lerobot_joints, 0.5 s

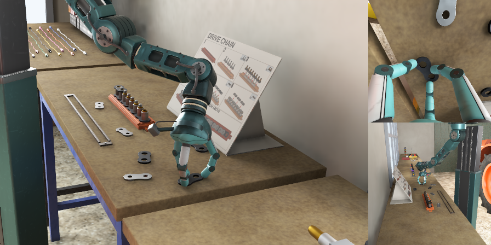R joints 88 39 44 -40 -77 -94, 28 -514 16, 0 0 -100, 97 24 0, 42, tips 0 -39 152, 10 6 151, -33 19 151. Torso joints 743. Base. Camera -903 -1024 551, 81 46 -35, 51 -86 4
{"j1.pos": 88.1, "j2.pos": 39.1, "j3.pos": 43.5, "j4.pos": -40.2, "j5.pos": -76.8, "j6.pos": -94.4, "grip.pos": 29, "thumb_x.pos": 0.0, "thumb_y.pos": -39.4, "thumb_z.pos": 151.7, "index_x.pos": 9.7, "index_y.pos": 5.6, "index_z.pos": 150.9, "middle_x.pos": -32.7, "middle_y.pos": 18.9, "middle_z.pos": 151.1, "t1.pos": 743.4, "forward.pos": 0.0, "left.pos": 0.0, "turn_left.pos": 0.0}

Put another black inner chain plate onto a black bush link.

{"j1.pos": 88.1, "j2.pos": 39.2, "j3.pos": 43.4, "j4.pos": -40.2, "j5.pos": -76.9, "j6.pos": -94.5, "grip.pos": 17, "thumb_x.pos": 0.0, "thumb_y.pos": -29.8, "thumb_z.pos": 150.0, "index_x.pos": -4.1, "index_y.pos": -2.1, "index_z.pos": 143.0, "middle_x.pos": -18.7, "middle_y.pos": 10.6, "middle_z.pos": 147.6, "t1.pos": 743.2, "forward.pos": -0.2, "left.pos": 0.0, "turn_left.pos": 0.0}
